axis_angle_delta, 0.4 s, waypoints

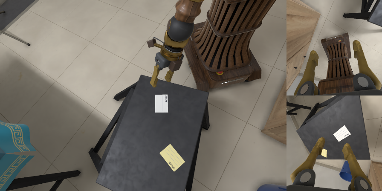R 398 -513 173, 21 -34 -92, -30 87 -39, 54. L 429 -47 285, 0 0 -100, 0 -100 0, 100. Camera 670 -559 698, -39 -6 -92, 19 97 -14

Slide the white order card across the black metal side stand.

right position: 3.8 -1.9 -7.9; rotation: -0.71 -0.30 0.64 25.0
left position: 0.0 0.0 0.0
